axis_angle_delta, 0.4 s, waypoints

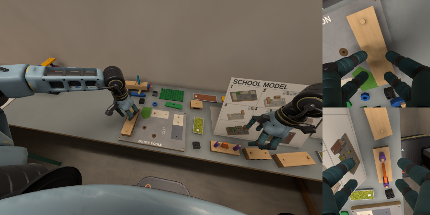R 367 -321 154, 0 1 -100, -99 16 0, 62, tips 19 -39 131, 19 39 131, -19 39 131, -19 -39 131. L 408 229 103, 0 0 -100, 34 94 0, 26, tips 19 21 131, 19 -21 131, -19 -20 131, -19 21 131. Base. Camera 125 12 586, 59 10 -80, 17 -98 0

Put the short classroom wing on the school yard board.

right position: -1.8 -8.6 -7.9; rotation: -0.04 0.00 1.00 18.4; gripper: 6.3; thumb: 0.0 -0.1 0.0; index: 0.0 0.1 0.0; middle: 0.0 0.1 0.0; ring: 0.0 -0.1 0.0
left position: 0.0 0.0 0.0; gripper: 2.6; thumb: 0.0 0.0 0.0; index: 0.0 0.0 0.1; middle: 0.0 -0.1 0.0; ring: 0.0 0.1 0.1
base: 0.0 0.0 0.0
